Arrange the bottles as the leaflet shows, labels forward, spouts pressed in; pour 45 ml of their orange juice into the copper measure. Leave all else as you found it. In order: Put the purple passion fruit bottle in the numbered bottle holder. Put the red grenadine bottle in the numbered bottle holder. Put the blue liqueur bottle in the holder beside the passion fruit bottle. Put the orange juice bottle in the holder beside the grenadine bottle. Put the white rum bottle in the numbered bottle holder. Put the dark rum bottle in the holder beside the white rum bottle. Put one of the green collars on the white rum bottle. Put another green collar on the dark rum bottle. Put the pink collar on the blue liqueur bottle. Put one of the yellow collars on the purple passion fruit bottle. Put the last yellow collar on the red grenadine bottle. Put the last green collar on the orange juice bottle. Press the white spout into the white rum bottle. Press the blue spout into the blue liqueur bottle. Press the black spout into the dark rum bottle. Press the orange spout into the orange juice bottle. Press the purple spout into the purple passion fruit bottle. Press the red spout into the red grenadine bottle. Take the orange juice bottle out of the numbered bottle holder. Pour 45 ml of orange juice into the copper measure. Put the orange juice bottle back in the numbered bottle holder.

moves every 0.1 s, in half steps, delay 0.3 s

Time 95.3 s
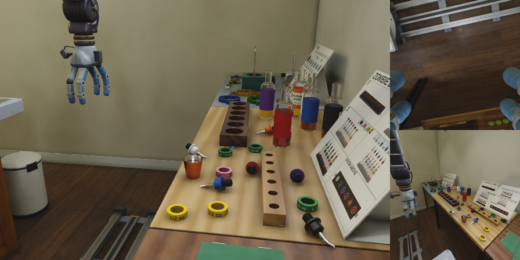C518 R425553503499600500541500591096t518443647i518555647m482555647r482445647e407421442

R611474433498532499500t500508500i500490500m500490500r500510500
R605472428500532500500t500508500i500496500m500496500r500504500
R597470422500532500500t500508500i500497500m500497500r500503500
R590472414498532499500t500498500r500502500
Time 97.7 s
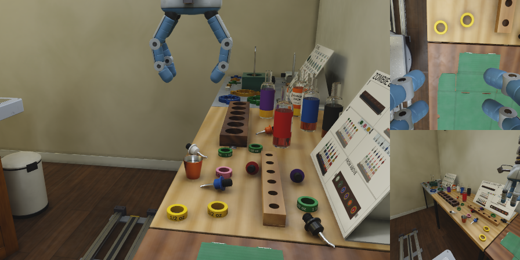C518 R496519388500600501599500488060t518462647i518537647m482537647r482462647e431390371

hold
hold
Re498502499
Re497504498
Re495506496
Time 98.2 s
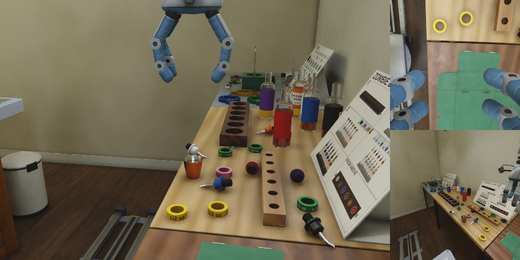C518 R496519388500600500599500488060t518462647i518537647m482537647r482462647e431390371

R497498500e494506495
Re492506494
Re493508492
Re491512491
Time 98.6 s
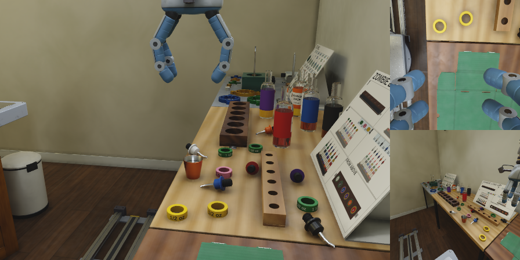C518 R496519388500600500599500488060t518462647i518537647m482537647r482462647e431391370

Re490514490
Re487518488
Re485520487
Re485522487
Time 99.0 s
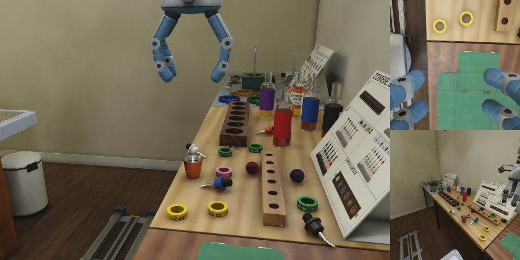C518 R496519388500600500599500488060t518462647i518537647m482537647r482462647e429393369

R499498502e483524485
Re482528484
Re483532483
R500498500e481532481
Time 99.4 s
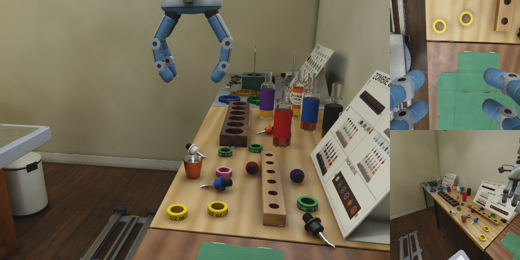C518 R496519388500600500599500488060t518462647i518537647m482537647r482462647e426397366

Re483534483
Re483536483
Re483538483
Re483538483
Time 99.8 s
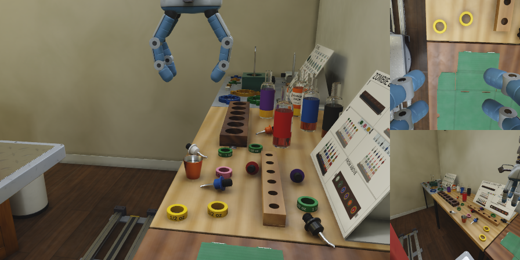C518 R496519388500600500599500488060t518462647i518537647m482538647r482462647e422403362

Re485538484
Re486538485
Re487540483
Re489542485
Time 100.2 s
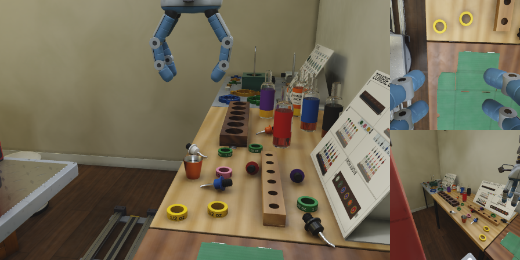C518 R496519388500600500599500488060t518462647i518537647m482538647r482462647e419411359

Re489542485
Re491542486
Re491542486
Re492542487
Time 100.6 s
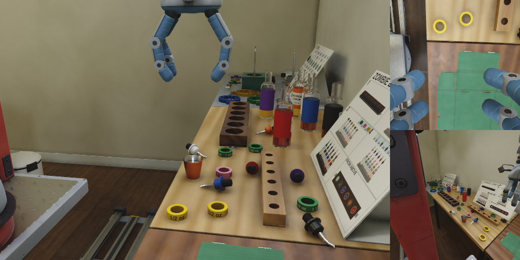C518 R496519388500600500599500488060t518462647i518538647m482538647r482462647e416419355

Re492542487
Re494542488
Re495544489
R500502500e495544489
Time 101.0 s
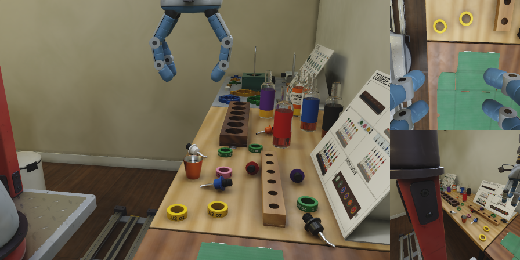C518 R496519388500600500599500488060t518462647i518538647m482538647r482462647e413428352

Re496536492
Re499528494
Re501522496
Re501520498
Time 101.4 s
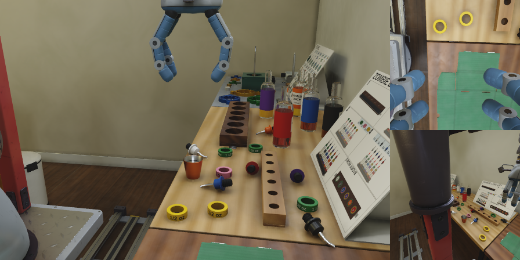C518 R496519388500600500599500488060t518462647i518537647m482538647r482462647e412436350

hold
Re501510498
R500502500
hold
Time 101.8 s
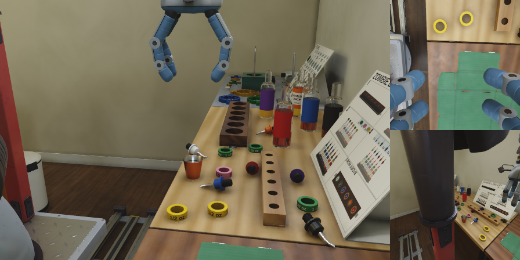C518 R496519388500600500599500488060t518462647i518538647m482538647r482462647e412440349

hold
hold
hold
B500503503
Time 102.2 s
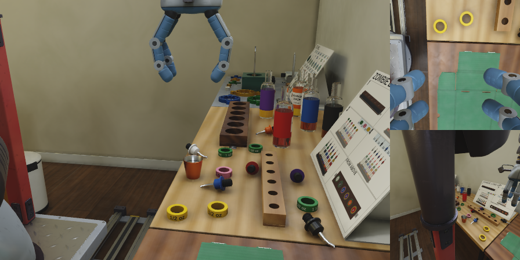C518 R496519388500600500599500488060t518462647i518538647m482538647r482462647e412440349

B500509507
B500517513
B500525519
B500532525
B501538529
B502544534
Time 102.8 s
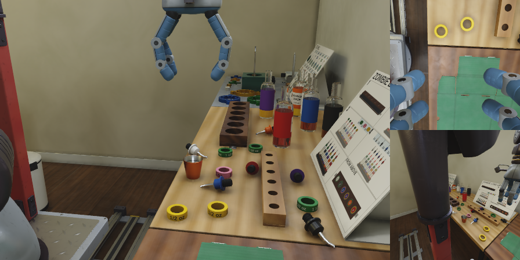C518 R497519396500600500600500490060t518462647i518538647m482538647r482462647e413440357

B504550538
B505556543
B507562546
B510566550
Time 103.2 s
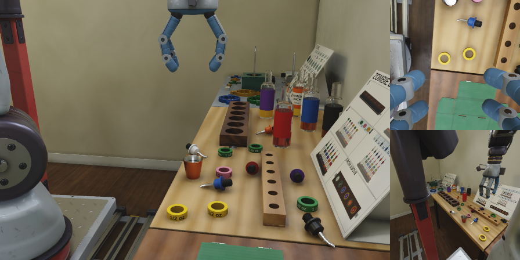C518 R497519425500600500600500499060t518462647i518538647m482538647r482462647e417440381

B514569552
B516571554
B519573556
B522574557
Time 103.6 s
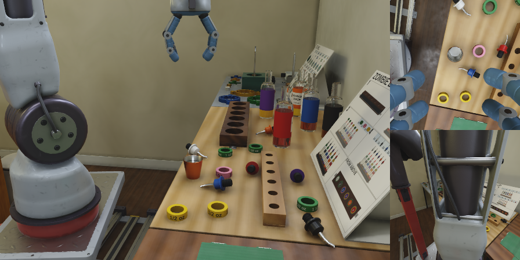C518 R495519469500600500599500512060t518462647i518538647m482538647r482462647e423440416

B526574557
B529573557
B531570556
B532566555
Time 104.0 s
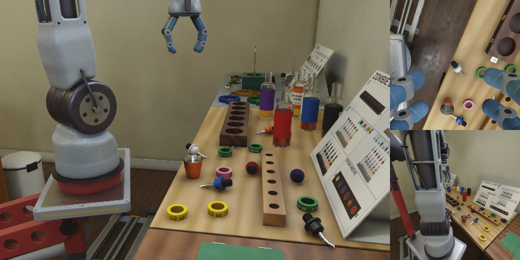C518 R490519522500600500596500527060t518462647i518538647m482538647r482462647e427440458

B534562553
B534558550
B534553547
B533547544
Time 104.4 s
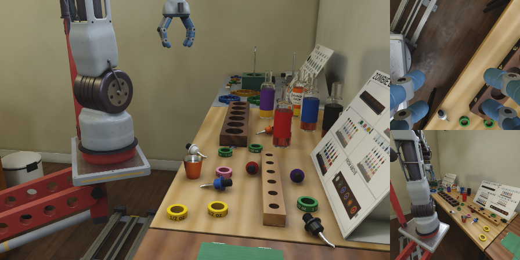C518 R481519572500600500591500542060t518462647i518538647m482538647r482462647e430440499

B531542540
B529537535
B526530531
B522525526
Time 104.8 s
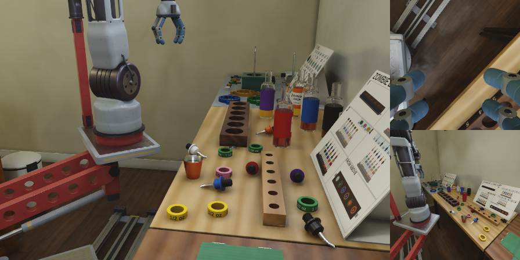C518 R472519611500600500584500554060t518462647i518538647m482538647r482462647e431440531

B517519521
B513514515
B508508509
hold
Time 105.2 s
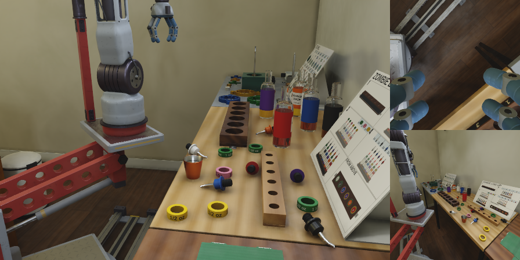C518 R464519635500600500580500561060t518462647i518538647m482538647r482462647e431440549

hold
hold
hold
R501500498
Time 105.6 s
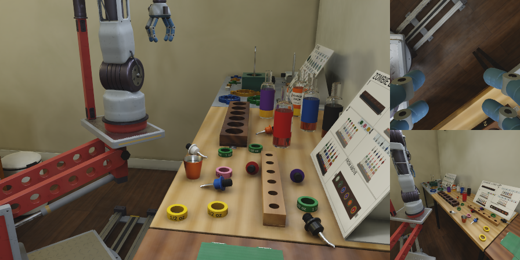C518 R462519641500600500578500562060t518462647i518538647m482538647r482462647e431440553

R511502495500506500500
R523504489500516500500
R547508480500532500500
R570510469500546500500
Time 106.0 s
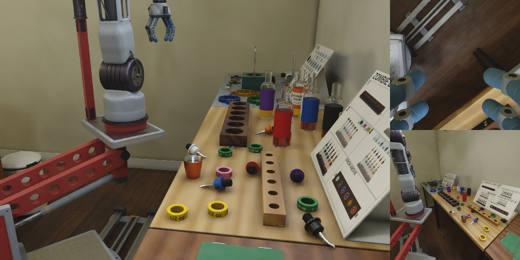C518 R463519640500600500579500561060t518462647i518538647m482538647r482462647e431440553

R592514458500562500500
R604516452500570500500
R612518448498576499500
R615518448498576499500
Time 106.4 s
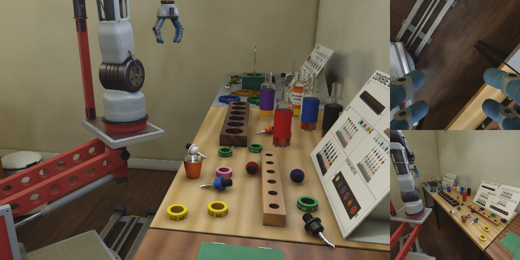C518 R476521635499600501594500535060t518462647i518538647m482538647r482462647e430440554

R615518448498576499500
R614516449498576499500
R615516450498576499500
R614518449498576499500
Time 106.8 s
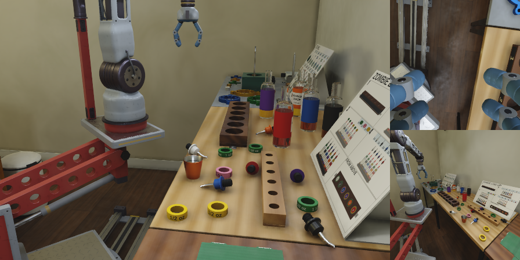C518 R499525624499600501599501483060t518462647i518538647m482538647r482462647e434440560

R615518448500576497500
R615518448500576497500
R615518450498576499500
R615518450498578499500
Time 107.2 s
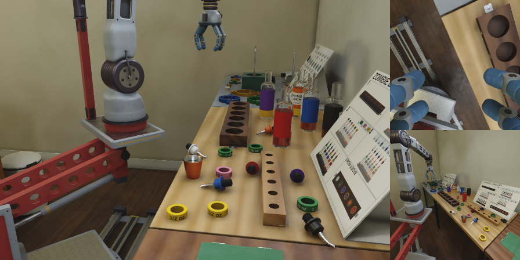C518 R521528614499600501576501435060t518462647i518538647m482538647r482462647e444441566

R614518449498578499500
R615518448498576499500
R614520449498576499500
R614518449498576499500
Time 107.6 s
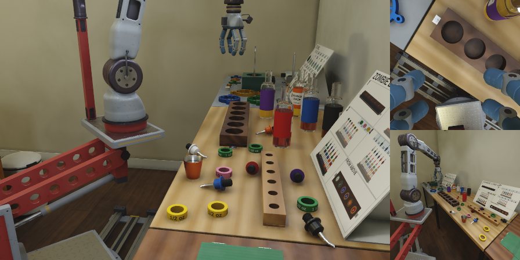C518 R544531604499600501532501405060t518462647i518538647m482538647r482462647e460444570

R613518451498576499500
R613518451500574497500
R599516456500566497500
R583512461500556500500
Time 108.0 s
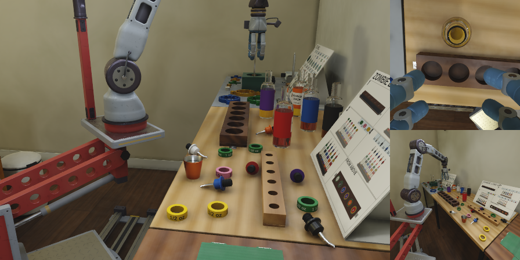C518 R567535594499600500479500402060t518462647i518538647m482538647r482462647e479451571

R559510474500540500500
R537506483498526499500
R516502492500512497500
hold
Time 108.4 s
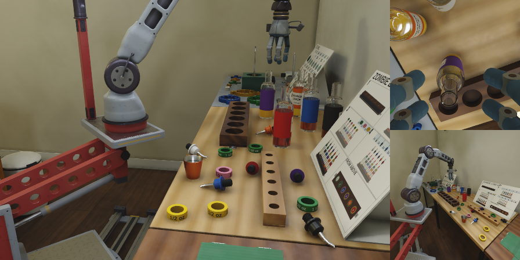C518 R585538586499600500443500418060t518462647i518538647m482538647r482462647e493460570

hold
hold
R492510507
R482524514
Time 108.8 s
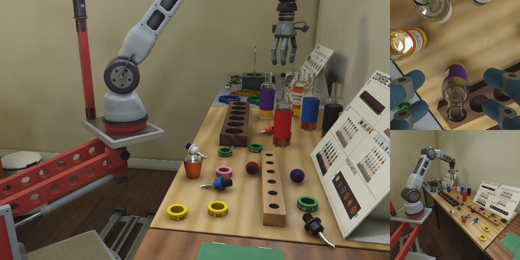C518 R587538585500600500438500421060t518462647i518538647m482538647r482462647e495461570

R464544528
R453562537500498500500
R452576539
R460578531
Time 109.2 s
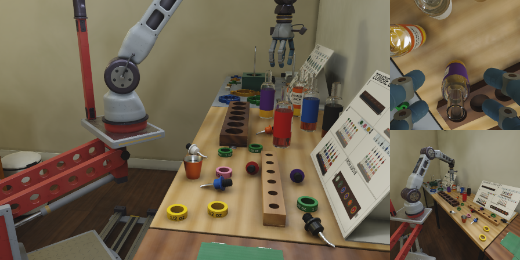C518 R583542588500600500438500421060t518462647i518538647m482538647r482462647e493459571

R474576518
R489570509
R496554502
R500534500
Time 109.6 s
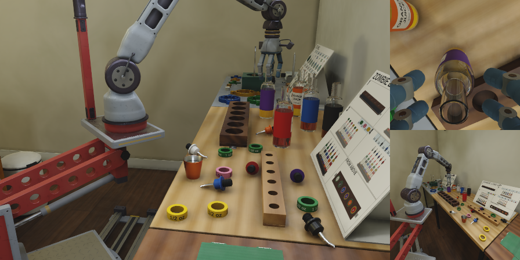C518 R575558594500600500439500421060t518462647i518538647m482538647r482462647e491458574

R500518500
hold
hold
Rt500502500i500498500m500498500r500502500
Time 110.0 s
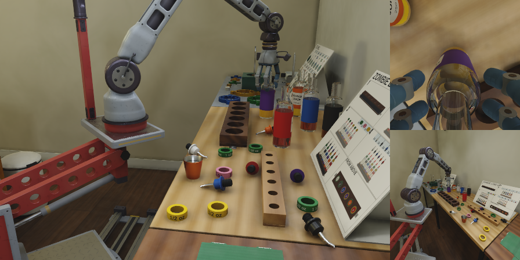C518 R575566595500600500439500421060t518462647i518538647m482538647r482462647e493460574

Rt500505500i500495500m500495500r500505500
Rt500508500i500491500m500491500r500509500
Rt500510500i500489500m500489500r500511500
Rt500505499i500493499m500493499r500507499
Rt500516495i500477493m500478493r500522493
Rt500529489i500459481m500461482r500539482
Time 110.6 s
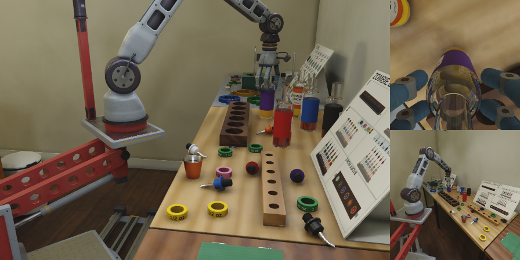C518 R575566595500600500439500421048t518468647i518531647m482531647r482468647e493460574

Rt500536483i500451472m500453473r500548473
Rm500454474r500547474
Ri500452473m500455475r500546475
hold
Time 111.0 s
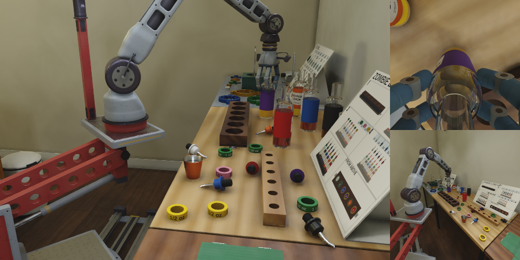C518 R575566595500600500439500421041t519471646i518528646m482526646r482473646e493460574

Rt498533485
hold
hold
hold
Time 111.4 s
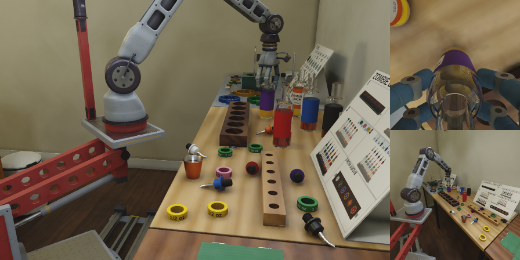C518 R575566595500600500439500421040t520472645i518528646m482526646r482474645e493460574

hold
R501496498
hold
hold
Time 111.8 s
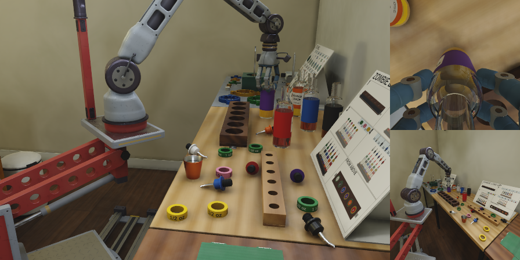C518 R575566595500600500439500421041t519472645i518528646m482526646r482474645e493460574

R500496500
hold
hold
R493466492500488500500
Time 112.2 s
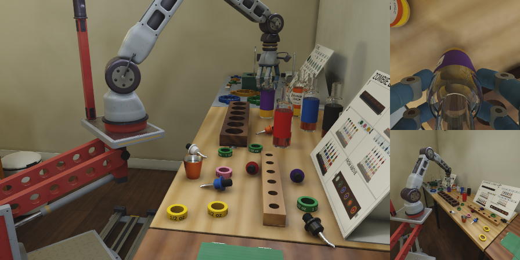C518 R575566594500600500439500421041t519472645i518528646m482526646r482474645e493460574

R483436483500472500500
R464428464500444500500
R449448448500420500500
R437460437500404500500
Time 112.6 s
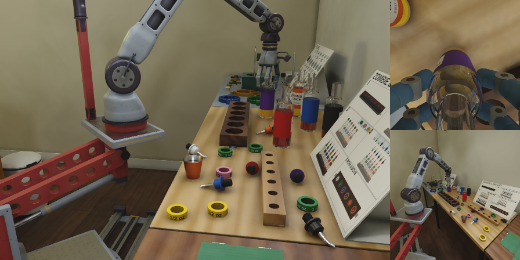C518 R574562594500600500443500418041t519472645i518528646m482526646r482474645e490458573

R437468437498400499500
R438480440497400500500
R438484440497400500500
R439488438499400502500
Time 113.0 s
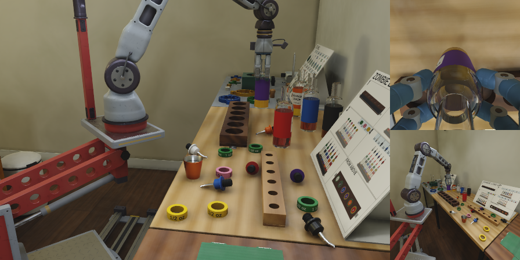C518 R564552583500600501496501400041t519472645i518528646m482526646r482474645e477450567

R438488435500398500500
R438490432500398500500
R437490434500402500500
R448502445497418500500
